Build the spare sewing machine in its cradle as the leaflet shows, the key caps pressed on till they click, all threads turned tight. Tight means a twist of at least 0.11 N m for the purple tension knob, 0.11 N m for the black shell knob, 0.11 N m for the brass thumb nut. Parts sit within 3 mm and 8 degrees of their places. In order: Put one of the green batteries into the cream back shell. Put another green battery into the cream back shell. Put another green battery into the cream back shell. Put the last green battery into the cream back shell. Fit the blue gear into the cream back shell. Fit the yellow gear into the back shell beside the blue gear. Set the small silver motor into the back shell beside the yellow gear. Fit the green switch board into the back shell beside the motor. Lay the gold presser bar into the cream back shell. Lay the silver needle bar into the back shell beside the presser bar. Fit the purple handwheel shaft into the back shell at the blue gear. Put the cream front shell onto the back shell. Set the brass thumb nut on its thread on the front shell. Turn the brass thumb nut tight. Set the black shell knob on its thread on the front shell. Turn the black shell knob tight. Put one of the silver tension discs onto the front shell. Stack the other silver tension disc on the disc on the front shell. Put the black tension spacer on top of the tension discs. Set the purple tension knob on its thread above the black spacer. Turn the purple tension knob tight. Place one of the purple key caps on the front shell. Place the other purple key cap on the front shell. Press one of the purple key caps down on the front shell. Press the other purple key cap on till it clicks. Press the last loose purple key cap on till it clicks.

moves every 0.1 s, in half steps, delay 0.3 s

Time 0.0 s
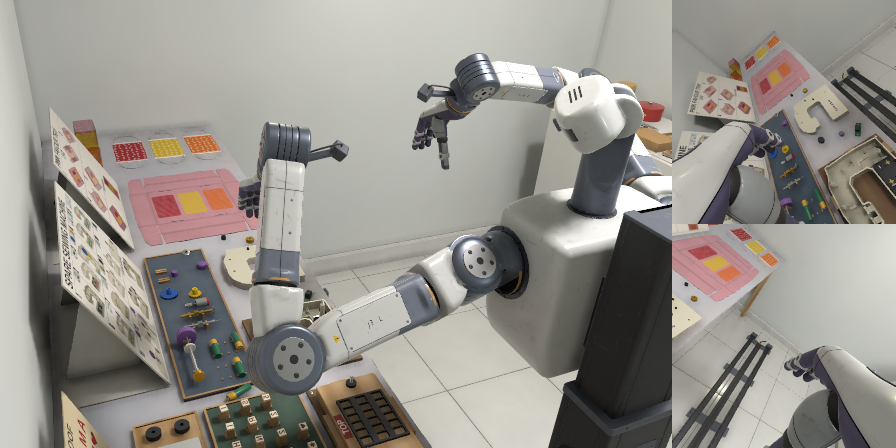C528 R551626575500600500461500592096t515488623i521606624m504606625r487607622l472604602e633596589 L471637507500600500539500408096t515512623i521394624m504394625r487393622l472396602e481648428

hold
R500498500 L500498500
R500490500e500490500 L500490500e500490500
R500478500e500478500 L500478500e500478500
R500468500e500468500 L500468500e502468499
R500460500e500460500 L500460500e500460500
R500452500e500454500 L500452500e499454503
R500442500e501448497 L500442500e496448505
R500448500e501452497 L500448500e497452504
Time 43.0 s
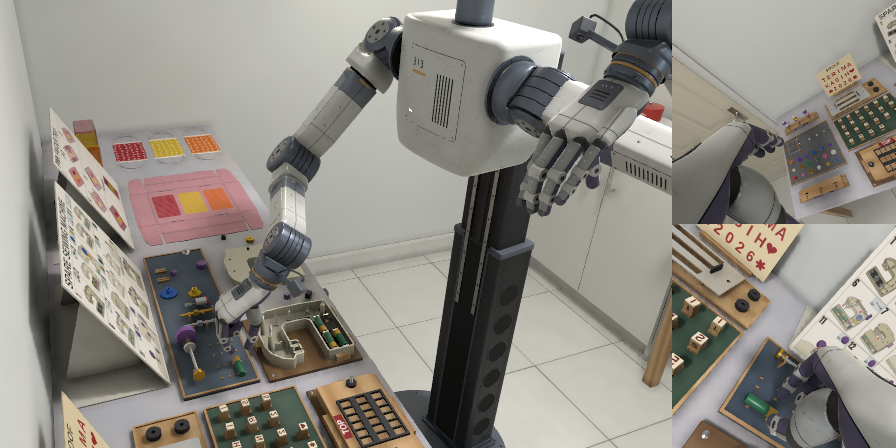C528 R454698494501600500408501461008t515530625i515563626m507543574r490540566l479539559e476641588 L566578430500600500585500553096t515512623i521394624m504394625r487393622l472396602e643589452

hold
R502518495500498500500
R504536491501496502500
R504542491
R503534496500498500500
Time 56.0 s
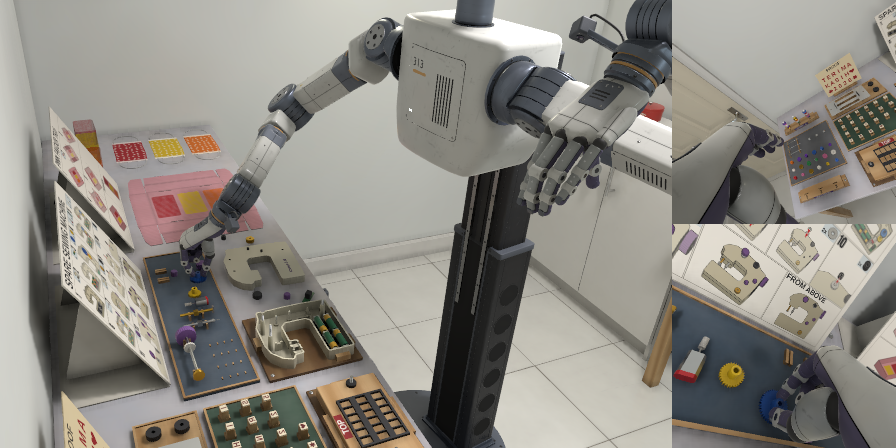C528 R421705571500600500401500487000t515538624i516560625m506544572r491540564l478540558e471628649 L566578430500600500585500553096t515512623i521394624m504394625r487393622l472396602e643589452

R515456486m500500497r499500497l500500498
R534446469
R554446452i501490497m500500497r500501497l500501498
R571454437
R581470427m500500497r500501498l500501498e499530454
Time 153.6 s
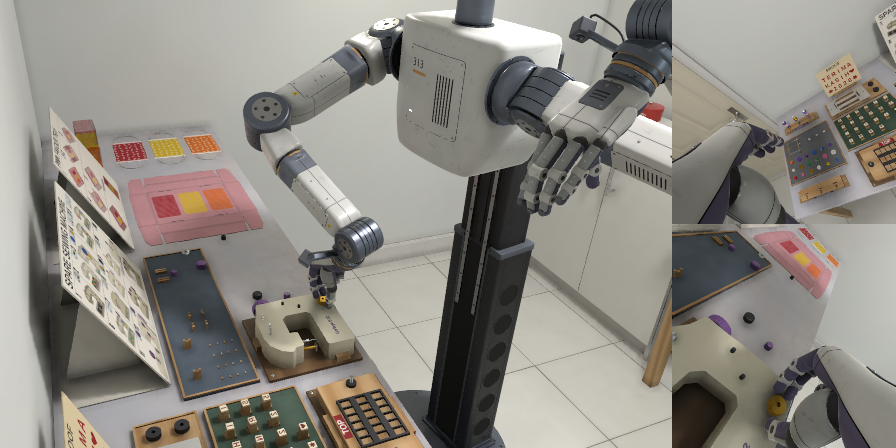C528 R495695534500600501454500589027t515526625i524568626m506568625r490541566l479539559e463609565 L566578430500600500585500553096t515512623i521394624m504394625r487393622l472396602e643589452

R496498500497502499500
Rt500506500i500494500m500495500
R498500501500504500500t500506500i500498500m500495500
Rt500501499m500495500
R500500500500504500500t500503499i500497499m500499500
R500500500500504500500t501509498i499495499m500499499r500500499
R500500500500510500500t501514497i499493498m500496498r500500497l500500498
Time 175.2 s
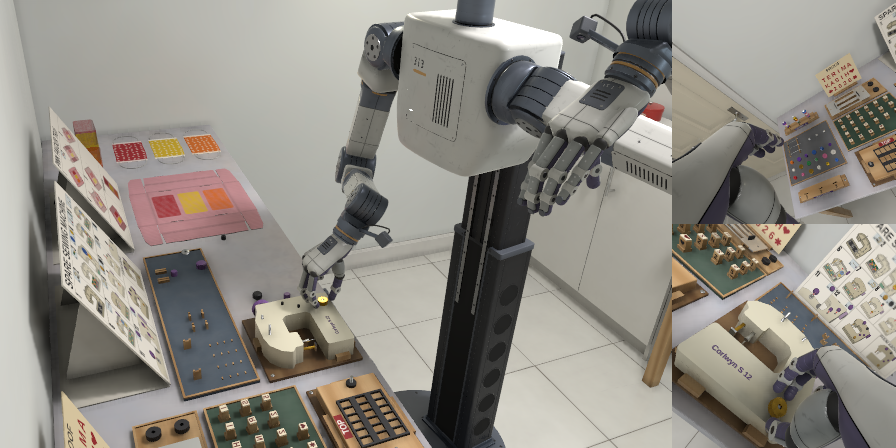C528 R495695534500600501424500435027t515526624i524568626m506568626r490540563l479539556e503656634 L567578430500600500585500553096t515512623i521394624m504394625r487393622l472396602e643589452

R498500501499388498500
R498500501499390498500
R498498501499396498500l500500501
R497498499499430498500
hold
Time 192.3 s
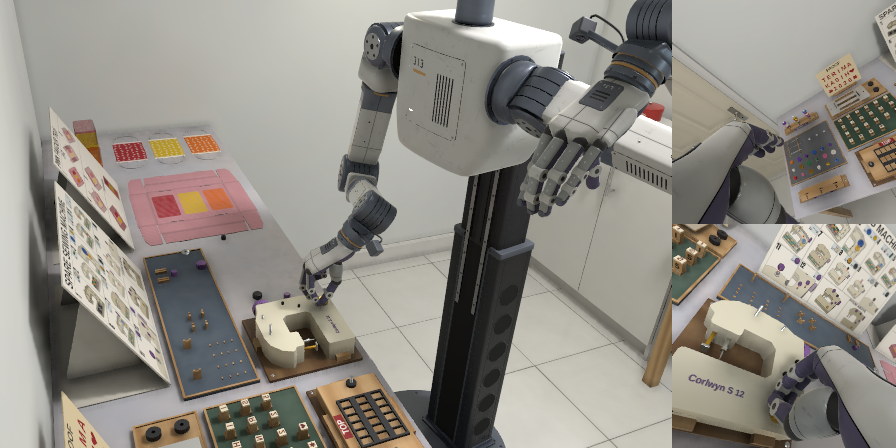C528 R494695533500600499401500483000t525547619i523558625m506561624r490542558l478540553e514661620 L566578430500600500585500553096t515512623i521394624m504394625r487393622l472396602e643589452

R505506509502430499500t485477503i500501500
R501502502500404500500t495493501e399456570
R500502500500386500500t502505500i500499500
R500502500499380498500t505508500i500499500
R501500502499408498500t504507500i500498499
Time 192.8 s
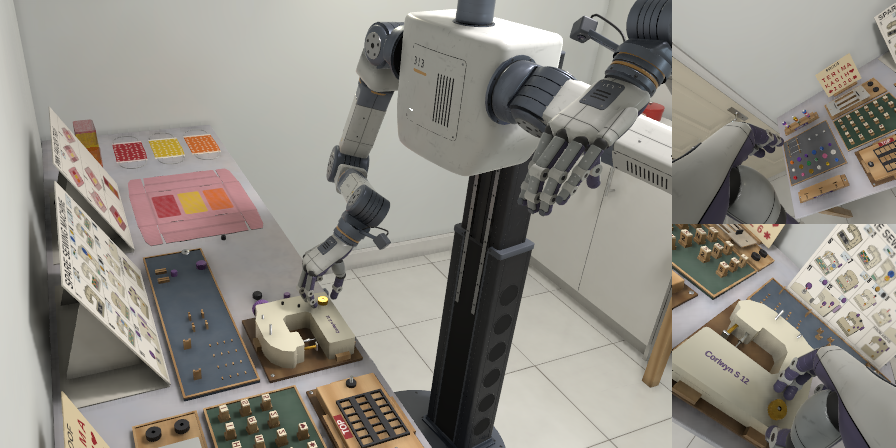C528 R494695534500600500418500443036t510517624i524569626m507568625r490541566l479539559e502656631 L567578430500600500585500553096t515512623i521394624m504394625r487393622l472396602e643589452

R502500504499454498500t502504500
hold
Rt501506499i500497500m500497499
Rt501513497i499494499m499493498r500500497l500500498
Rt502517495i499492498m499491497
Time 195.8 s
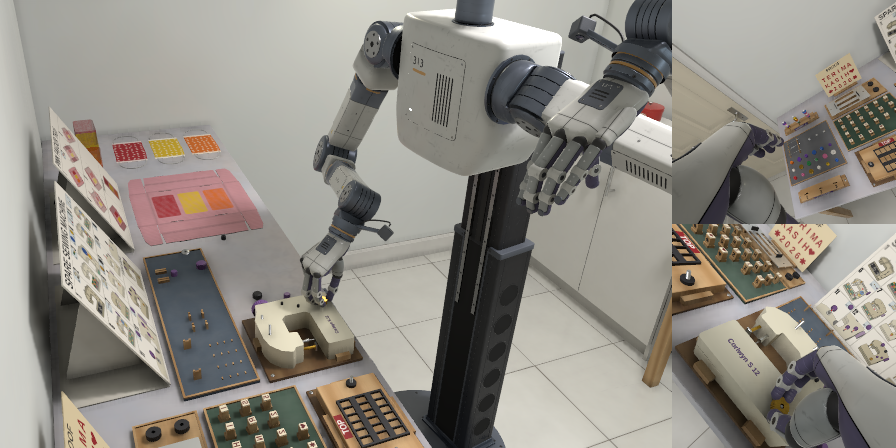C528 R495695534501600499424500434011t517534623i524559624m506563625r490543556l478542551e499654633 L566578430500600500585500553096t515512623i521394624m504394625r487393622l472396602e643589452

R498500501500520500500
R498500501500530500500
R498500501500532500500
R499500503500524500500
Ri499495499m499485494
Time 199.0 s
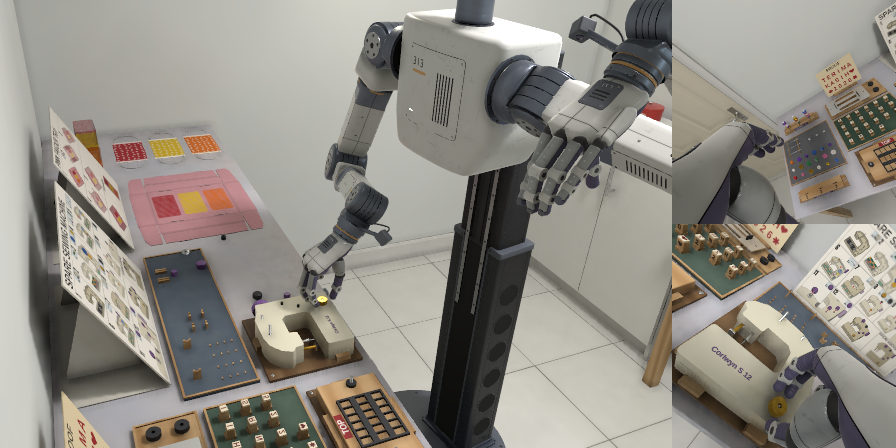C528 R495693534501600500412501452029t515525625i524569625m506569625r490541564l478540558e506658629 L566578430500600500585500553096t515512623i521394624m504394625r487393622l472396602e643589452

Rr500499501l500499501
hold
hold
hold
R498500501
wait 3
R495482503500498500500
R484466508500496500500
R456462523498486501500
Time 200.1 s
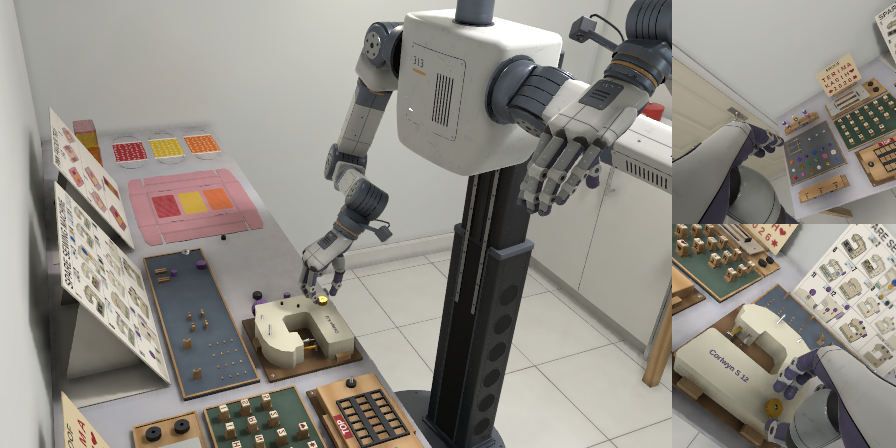C528 R495692534501600500412501452028t515525625i524569625m506568625r490540566l478539560e506658628 L566578430500600500585500553096t515512623i521394624m504394625r487393622l472396602e643589452

R430472538500474500500
R407486550501462502500e410434587
R400498554501454502500
R398518555498458501500
R403534552498468501500
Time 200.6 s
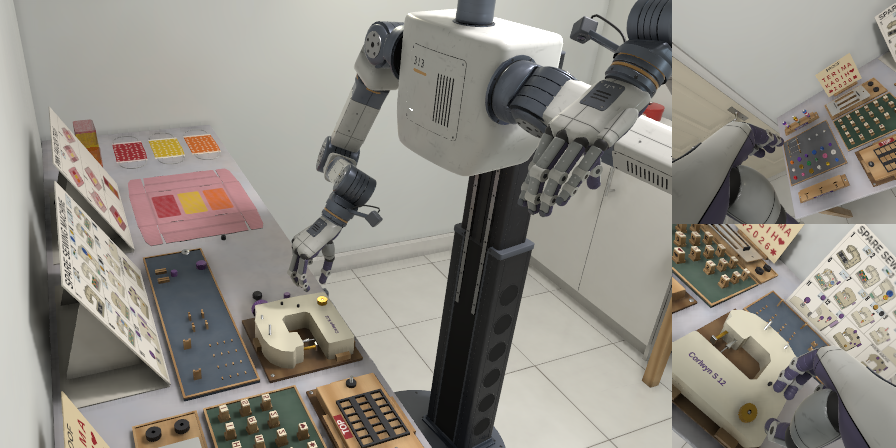C528 R485685540501600500419500442028t515525625i524569625m506568625r490540566l478539560e494651639 L567578430500600500585500553096t515512623i521394624m504394625r487393622l472396602e643588452

R414550547500480500500
R430558538500490500500
R449550528
R465536520500498500500
R482518509
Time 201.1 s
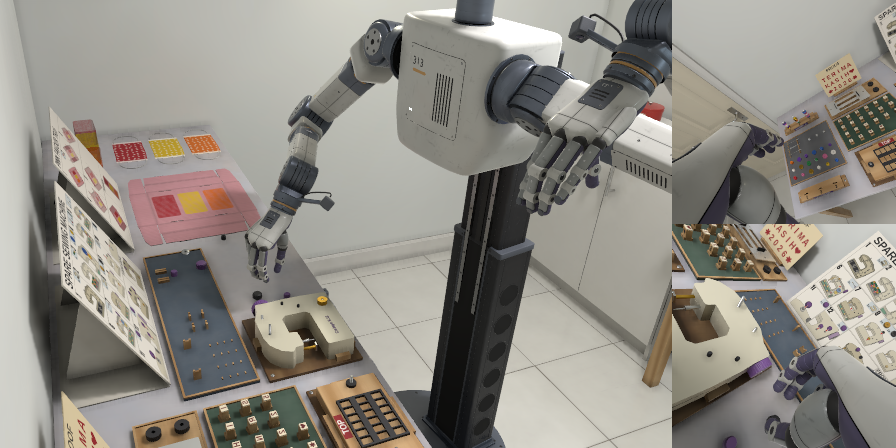C528 R461693552500600500438500421028t515525625i524569625m506568625r490540566l478539560e482634654 L567578430500600500585500553096t515512623i521394624m504394625r487393622l472396602e643588452

hold
hold
hold
hold
R507518496
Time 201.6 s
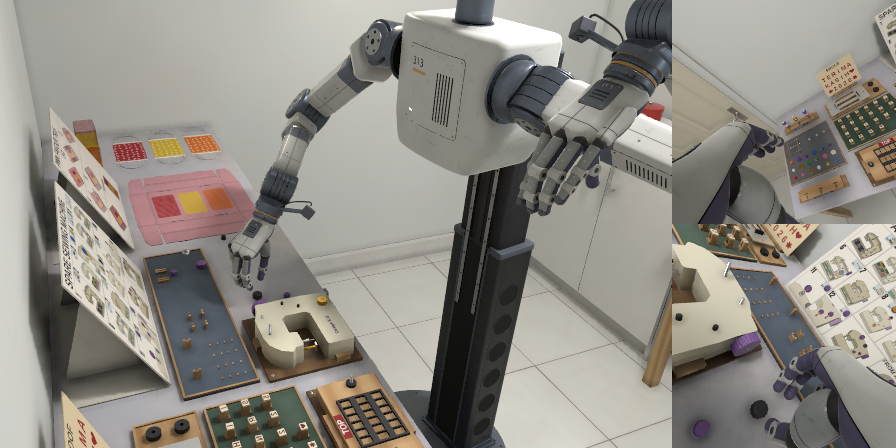C528 R455699555500600500440500420028t515525625i524569625m506568625r490540566l478539560e481633656 L567578430500600500585500553096t515512623i521394624m504394625r487393622l472396602e643588452

R512536494
R513544495
R507536496
R502522499
hold
hold
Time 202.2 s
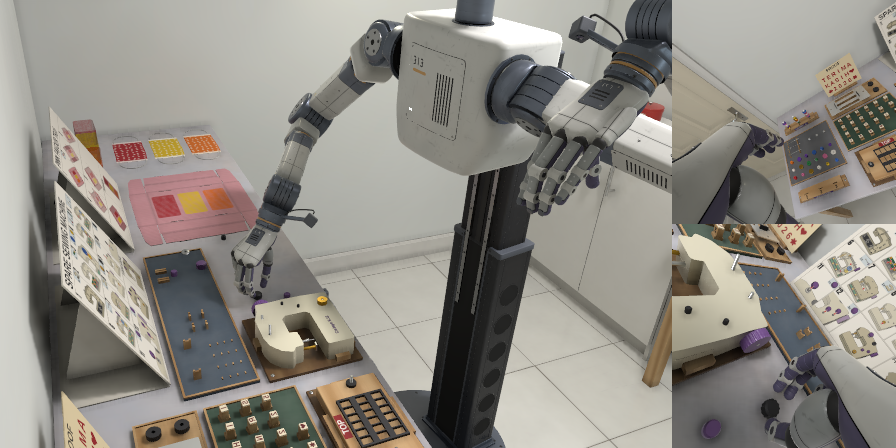C528 R457705555500600500440500420028t515525625i524569625m506568625r490540566l478539560e484636654 L567578430500600500585500553096t515512623i521394624m504394625r487393622l472396602e643588452

hold
Rt500506500i500494500m500495500
hold
Rt500505500i500494500m500495500
Rt500505500i500494500m500495500
Rt500505500i500494500m500495500
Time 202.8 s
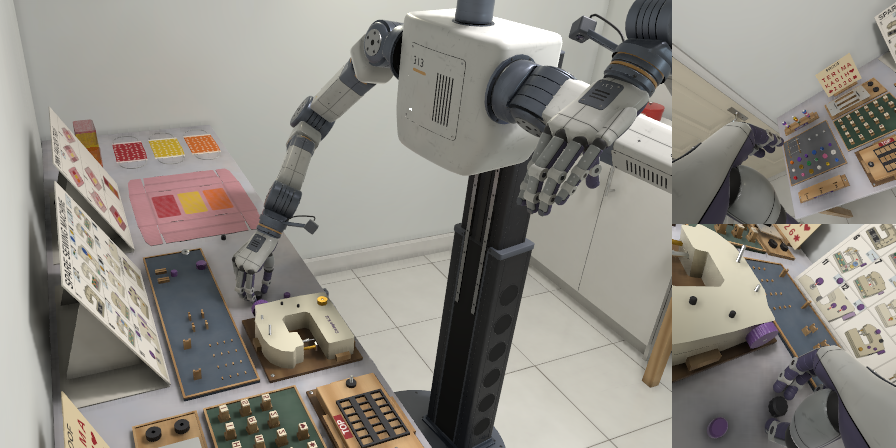C528 R457707554500600500440500420023t515528625i524566626m506566625r490540566l478539560e484637653 L567578430500600500585500553096t515512623i521394624m504394625r487393622l472396602e643588452

Rt500501500i499498500m500499500
Rt500506498i499497499m500498499
Rt501512496i499496498m500496498r500500497l501501498
Rt501515495i499494497m500494497
Rt501513496i499493497r500500497l501501497
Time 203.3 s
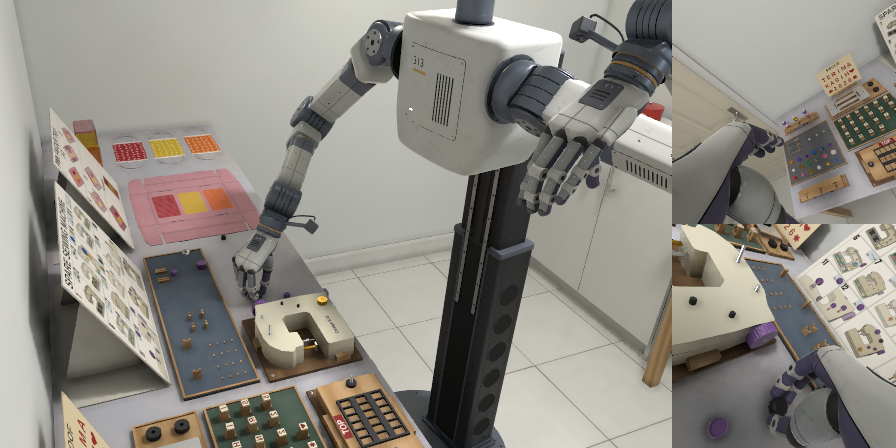C528 R457707554500600500439500420016t515530625i524561626m506562626r490540566l478539560e484637653 L567578430500600500585500553096t515512623i521394624m504394625r487393622l472396602e643588452

Rt501513496i498492498m500493497r500500497
Rr500500497l500500498
Rr500500497l500500498
hold
Rr500501497l500501498
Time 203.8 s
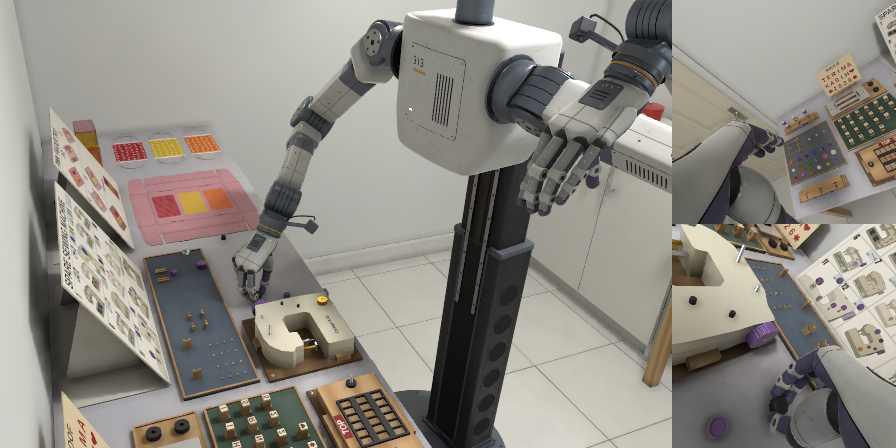C528 R457707554500600500439500420013t515533624i524561626m507561625r490540562l479540556e484637653 L567578430500600500585500553096t515512623i521394624m504394625r487393622l472396602e643588452

R502498499
R501484497r500501498l500501498
R501464493
R502444479500498500500i499492497r499501499l500501498
R508432462500494500500e471492483
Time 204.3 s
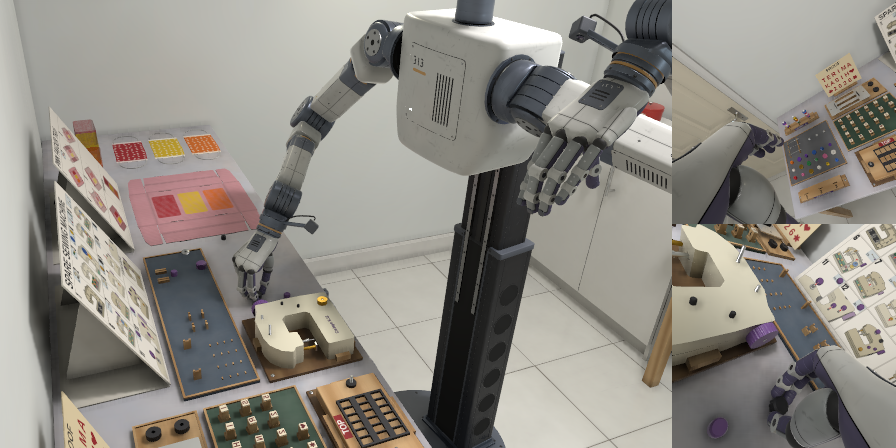C528 R457706554500600500439500420013t515532624i524561626m507561625r490541558l478541553e484637653 L566578430500600500585500553096t515512623i521394624m504394625r487393622l472396602e643588452

R510426441500488500500
R513432424500480500500r500501499
R516450404500462500500
R519474396500444500500
R517494401500442500500
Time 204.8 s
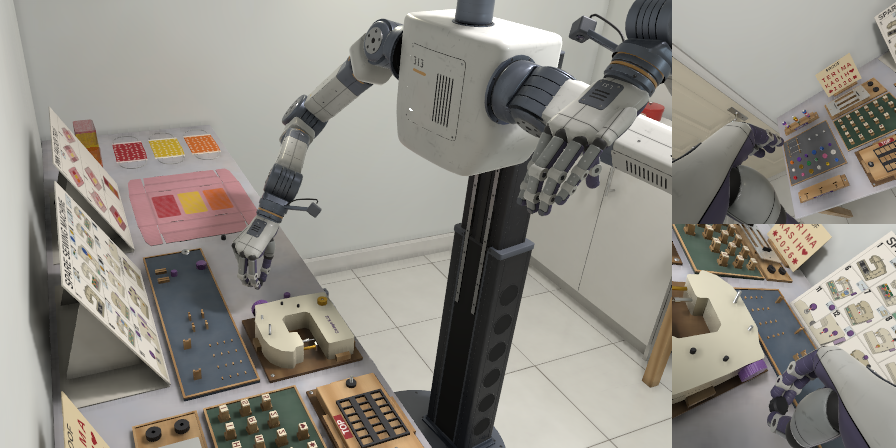C528 R459690543500600500446500416013t515532624i524560626m507561625r490542557l478542551e477636647 L567578430500600500585500553096t515512623i521394624m504394625r487393622l472396602e643589452

R515506416499450498500
R512516440499468498500
R507520461498482501500
R504514482
R502506495
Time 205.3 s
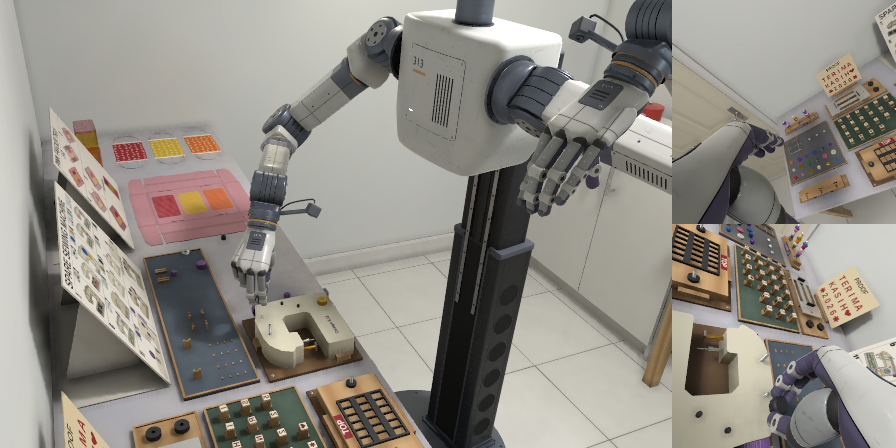C528 R463689521500600500484500401013t515532624i524560625m507561625r490542556l478542551e468636628 L566578430500600500585500553096t515512623i521394624m504394625r487393622l472396602e643589452

hold
hold
hold
R500502500
R501506502
R501512502
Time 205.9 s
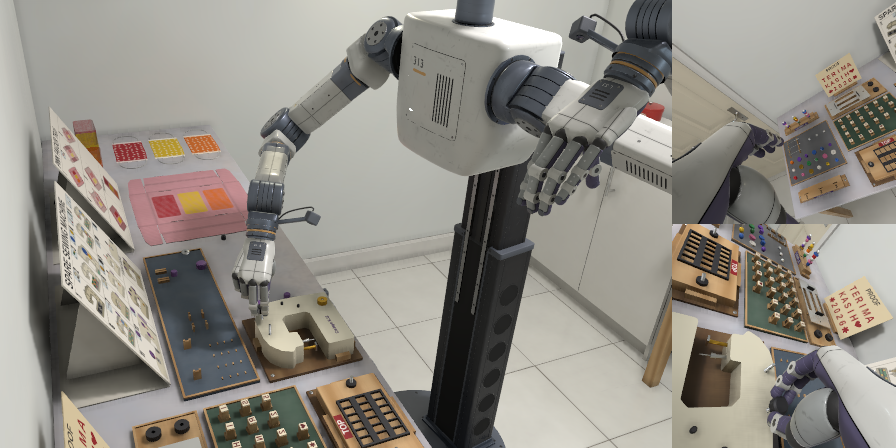C528 R464690519499600500487499401013t515532624i524560625m507561625r490542556l478542551e468636625 L566578430500600500585500553096t515512623i521394624m504394625r487393622l472396602e643589452

R501514502
R500512500
R500512500
R501512502
hold
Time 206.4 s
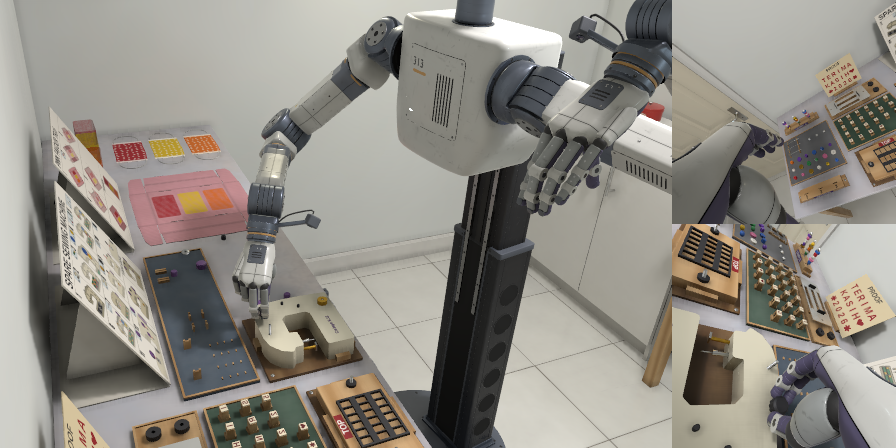C528 R464693519499600499487499401013t515532624i524560625m507561625r490542556l478542551e469637625 L567578430500600500585500553096t515512623i521394624m504394625r487393622l472396602e643589452

hold
hold
R501502502499504498500
R501502502499518498500
R501504502500540500500
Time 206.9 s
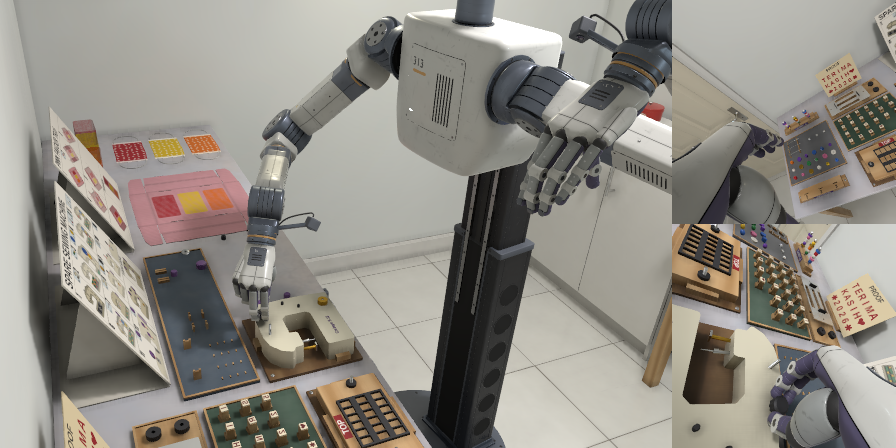C528 R464694519499600499487499401013t515532624i524560625m507561625r490542556l478542551e469637625 L567578430500600500585500553096t515512623i521394624m504394625r487393622l472396602e643589452

R501504502500568500500
R501502502500590500500
R500502500500600500500t503513496m499493497
R498502501502604499500
R498502501500604500500
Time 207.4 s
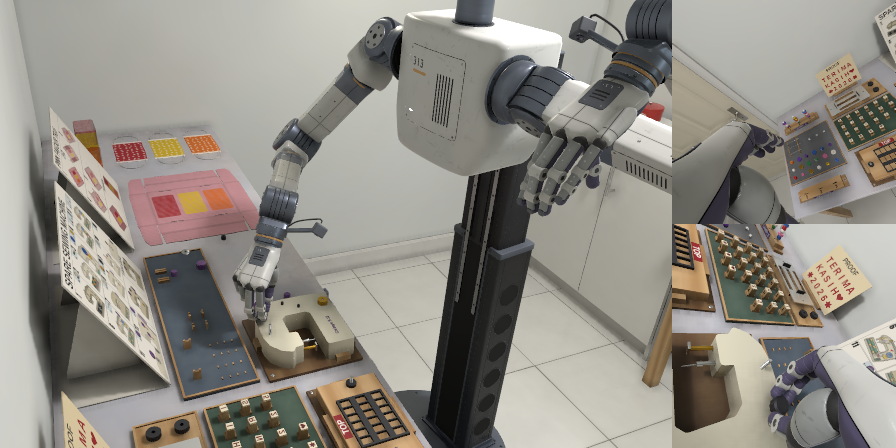C528 R464694519500600499448499414013t515533624i524560625m507562625r490542556l478542551e479646624 L567578430500600500585500553096t515512623i521394624m504394625r487393622l472396602e643589452

R498502501500604500500
R499502503500604500500
R499502503502604499500
R498502501502602499500
R500502500502600499500
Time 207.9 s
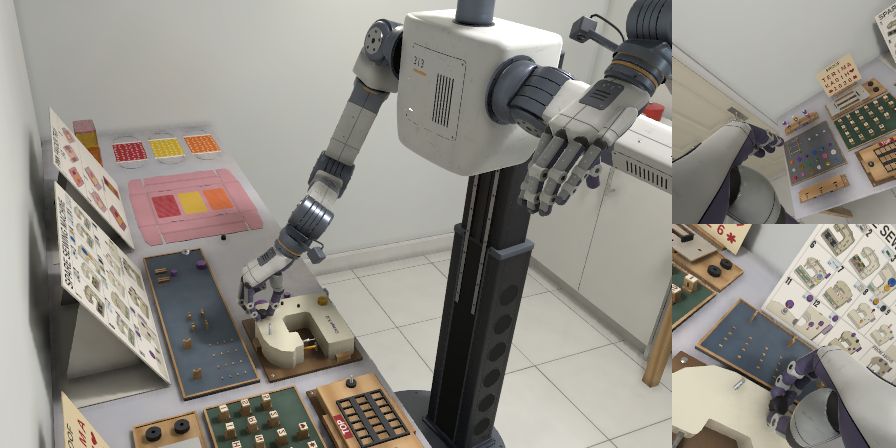C528 R464694519500600498401500485013t516532624i524560625m506560625r490542556l478542551e501658606 L567578430500600500585500553096t515512623i521394624m504394625r487393622l472396602e643589452

R501502502502590499500e524482411
R501502502502554499500
hold
Rt500514496m500495499
hold
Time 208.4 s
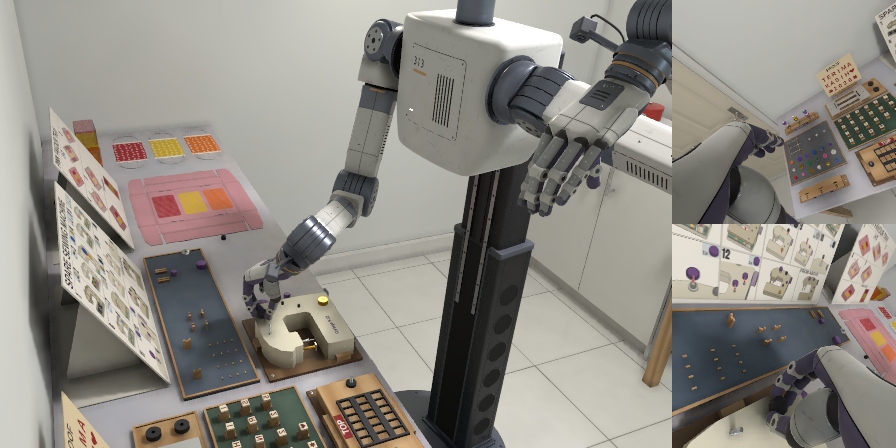C528 R464694519500600499418501557013t517532624i524560625m506560624r490542556l478542551e511656584 L567578430500600500585500553096t515512623i521394624m504394625r487393622l472396602e643589452

hold
hold
R500500500500500500500
hold
hold
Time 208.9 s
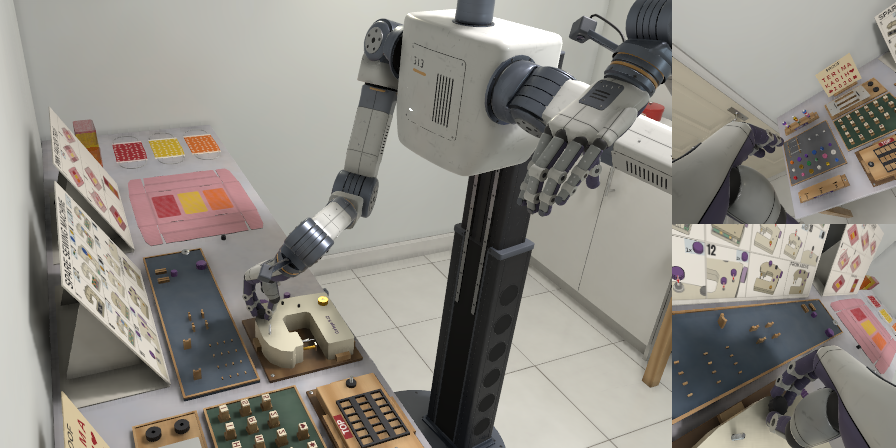C528 R464694519500600499419501559013t516532624i524560625m506560625r490542556l478542551e511656583 L567578430500600500585500553096t515512623i521394624m504394625r487393622l472396602e643589452

hold
R500500500500500500500t499514496
hold
hold
hold
R501502502500496500500t499512497i499494498m500496498
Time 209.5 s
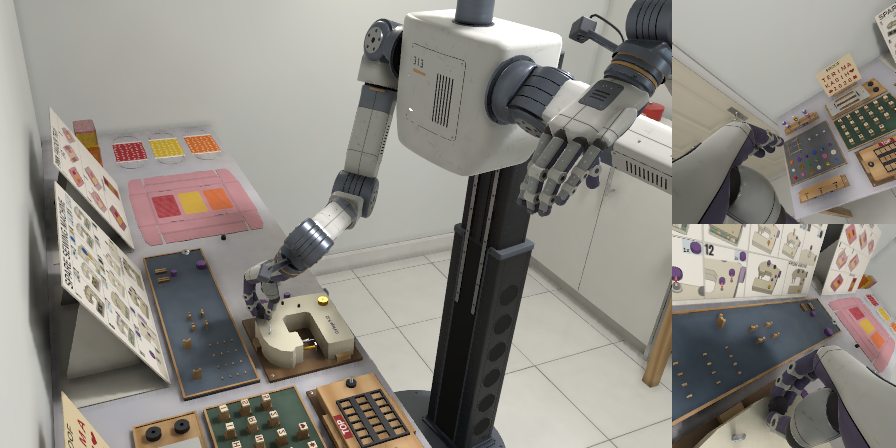C528 R464694519500600499420500560013t516532624i524560625m506560625r490542556l478542551e511656583 L566578430500600500585500553096t515512623i521394624m504394625r487393622l472396602e643589452

R499502503500492500500t500505499i499497499m500498499e487502514
R499502503500490500500t500499500i500501500m500501500e478502518
R498502501500484500500t500497500i500503500m500503500e473502523
R500502500500468500500t499496500i500505500m500505500e460502541
R500500500498448501500t499495499i500507500m500506500r500500503l501498502e451502559
R498500501498420501500t499497499i499504500r500499504l500499503
R500500500500396500500r500497504l501498506e440496603
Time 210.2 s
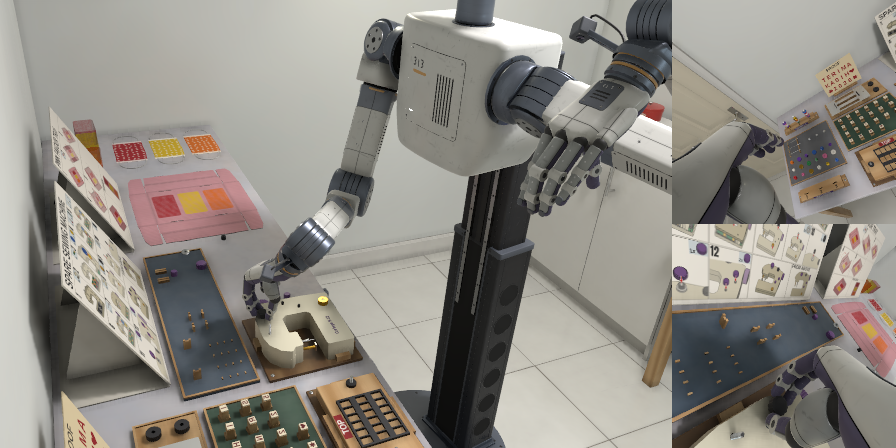C528 R464694519499600500415500553018t516529625i525562625m506562625r490542556l478542551e506656587 L567578430500600500585500553096t515512623i521394624m504394625r487393622l472396602e643589452

R500500500500384500500r500499505l500499504
R500500500500380500500t500501500
R502500499500380500500r500500504l500500502
R502498499500380500500r500500502
R499498498497380499500r500500502
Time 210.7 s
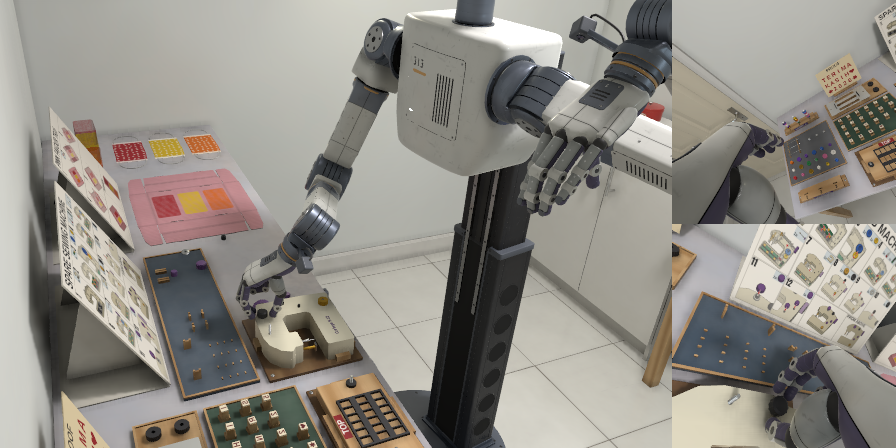C528 R464694519499600500402499478027t515526624i524567625m506567625r490540562l478540557e490654611 L567578430500600500585500553096t515512623i521394624m504394625r487393622l472396602e643589452

R500498500497382499500l501500501
R500498500497390499500
R497496499497398499500
R496496497499404498500l500500501
R496496497500408500500
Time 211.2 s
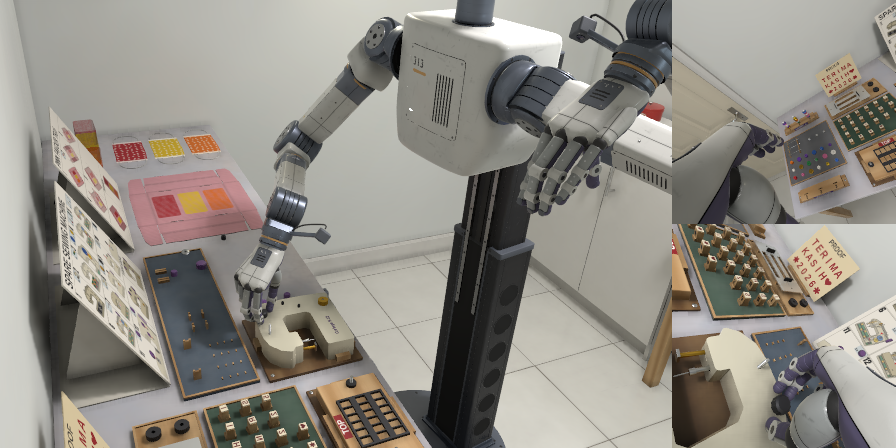C528 R464695520499600500467500406026t515526624i524567625m506567625r490541565l479540559e469638625 L567578430500600500585500553096t515512623i521394624m504394625r487393622l472396602e643589452

R496498497498410501500
R498498496497406499500
R499498498499402498500
R501496497500394500500
R501498497500388500500
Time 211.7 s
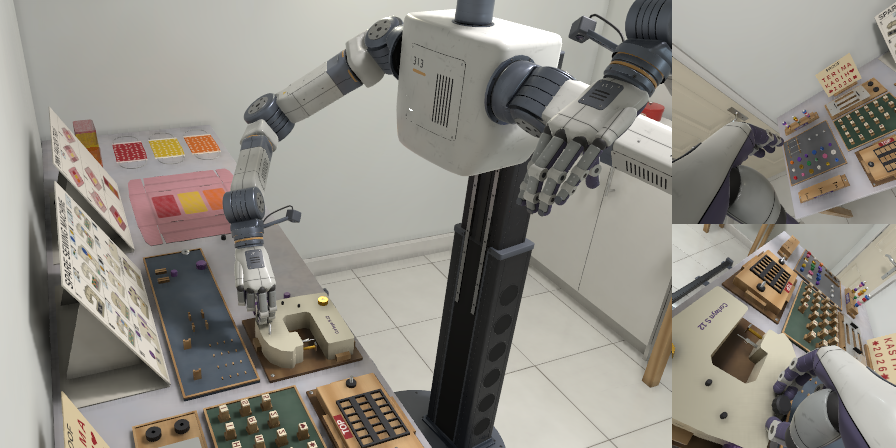C528 R464695520499600500546500411026t515527624i524567625m506567625r490541566l479539560e457625617 L566578430500600500585500553096t515512623i521394624m504394625r487393622l472396602e643589452

R501498497500382500500
R501500497500380500500
R501500497501380502500e517468379
R500500500502382504500
R498498501502380504500e524466402
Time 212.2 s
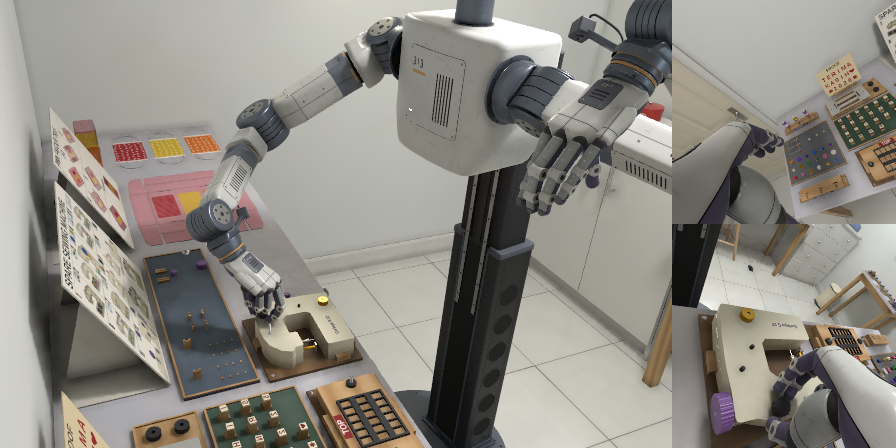C528 R464694519500600499599500485026t515527624i524567625m506567625r490541566l479539560e458622592 L566578430500600500585500553096t515512623i521394624m504394625r487393622l472396602e643589452

R500500500502380504500
R499500498502380504500
R500500500502380504500e515476454
R500500500501404502500
R500500500501448502500
